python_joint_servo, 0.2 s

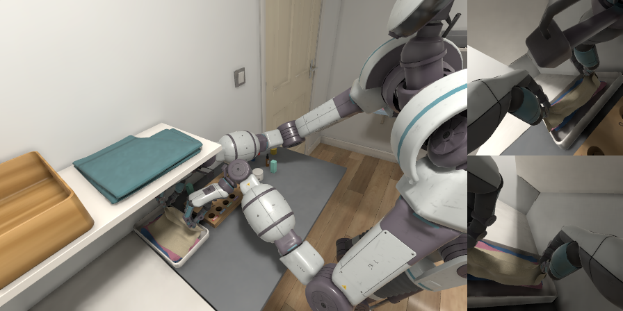R joints 66 21 -51 83 47 -35 -3, 854 84 104, 32 32 -89, 63 63 45, 0, tips 21 54 151, 29 67 153, 6 67 153. L joints 40 10 -34 110 -43 -100 64, 696 147 107, 30 31 -90, -64 -64 -43, 0, tips 21 -54 150, 30 -67 153, 5 -68 153. Torso joints 484. Base. Camera 356 604 755, 27 -78 -57, -96 -27 -9
right.servo_j([1.145, 0.368, -0.889, 1.454, 0.828, -0.608, -0.051])
right.gripper.move(0.000)
right.move_thumb(0.021, 0.054, 0.151)
right.move_index(0.029, 0.067, 0.153)
right.move_middle(0.006, 0.067, 0.153)
left.servo_j([0.692, 0.183, -0.601, 1.923, -0.758, -1.741, 1.111])
left.gripper.move(0.000)
left.move_thumb(0.021, -0.054, 0.150)
left.move_index(0.030, -0.067, 0.153)
left.move_middle(0.005, -0.068, 0.153)
torso.move(0.484)
base.move(0.000, 0.000, 0.000)

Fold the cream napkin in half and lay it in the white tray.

right.servo_j([1.140, 0.346, -0.886, 1.431, 0.820, -0.557, -0.067])
right.move_thumb(0.023, 0.063, 0.148)
right.move_index(0.029, 0.060, 0.150)
right.move_middle(0.006, 0.066, 0.152)
left.servo_j([0.695, 0.214, -0.611, 1.915, -0.768, -1.715, 1.140])
left.move_thumb(0.023, -0.062, 0.147)
left.move_index(0.030, -0.061, 0.151)
left.move_middle(0.006, -0.066, 0.152)
